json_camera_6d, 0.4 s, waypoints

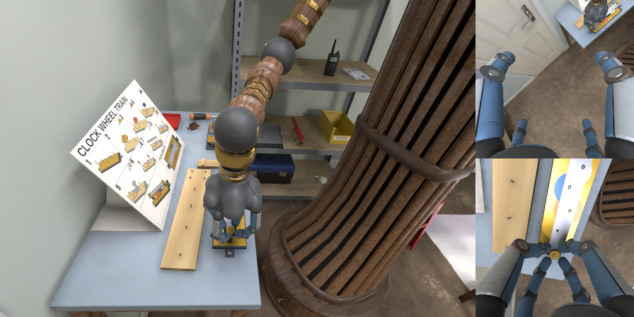R -17 171 594, -6 78 62, 87 34 -36, 27, tips 0 -23 179, 23 0 179, 0 24 179, -23 0 179. L 316 15 0, -56 67 49, -8 -63 77, 195, tips 0 110 179, 110 0 179, 0 -110 179, -110 0 179. Camera 575, 6 -79 -61
{"right": {"position": [-0.017, 0.171, 0.594], "rotation": [0.494, -0.516, 0.700, 0.868, 0.344, -0.358], "gripper": 0.027, "thumb": [0.000, -0.023, 0.179], "index": [0.023, 0.000, 0.179], "middle": [0.000, 0.024, 0.179], "ring": [-0.023, 0.000, 0.179]}, "left": {"position": [0.316, 0.015, 0.000], "rotation": [-0.822, -0.397, -0.408, -0.078, -0.632, 0.771], "gripper": 0.195, "thumb": [0.000, 0.110, 0.179], "index": [0.110, 0.000, 0.179], "middle": [0.000, -0.110, 0.179], "ring": [-0.110, 0.000, 0.179]}}

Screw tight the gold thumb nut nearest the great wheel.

{"right": {"position": [-0.017, 0.172, 0.593], "rotation": [0.805, -0.333, 0.491, 0.592, 0.523, -0.614], "gripper": 0.005, "thumb": [0.000, -0.017, 0.179], "index": [0.019, 0.001, 0.179], "middle": [0.000, 0.015, 0.179], "ring": [-0.019, 0.000, 0.180]}, "left": {"position": [0.317, 0.015, 0.000], "rotation": [-0.822, -0.398, -0.408, -0.078, -0.631, 0.772], "gripper": 0.195, "thumb": [0.000, 0.110, 0.179], "index": [0.110, 0.000, 0.179], "middle": [0.000, -0.110, 0.179], "ring": [-0.110, 0.000, 0.179]}}
